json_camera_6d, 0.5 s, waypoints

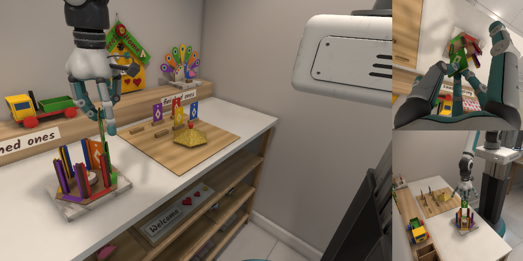R -230 -40 507, -10 89 45, -94 6 -33, 1, tips 0 -7 146, 89 -29 145, 6 8 147, -6 7 148, -89 -29 145. Base. Camera 435, 6 -88 -46
{"arm": {"position": [-0.230, -0.040, 0.507], "rotation": [0.319, 0.461, -0.828, -0.943, 0.064, -0.327], "gripper": 0.001, "thumb": [0.000, -0.007, 0.146], "index": [0.089, -0.029, 0.145], "middle": [0.006, 0.008, 0.147], "ring": [-0.006, 0.007, 0.148], "little": [-0.089, -0.029, 0.145]}, "base": [0.000, 0.000, 0.000]}

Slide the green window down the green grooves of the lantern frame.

{"arm": {"position": [-0.230, -0.031, 0.511], "rotation": [0.332, 0.460, -0.823, -0.938, 0.070, -0.339], "gripper": 0.000, "thumb": [0.000, 0.002, 0.140], "index": [0.089, -0.029, 0.145], "middle": [-0.001, -0.001, 0.141], "ring": [0.001, -0.002, 0.141], "little": [-0.089, -0.029, 0.146]}, "base": [0.000, 0.000, 0.000]}
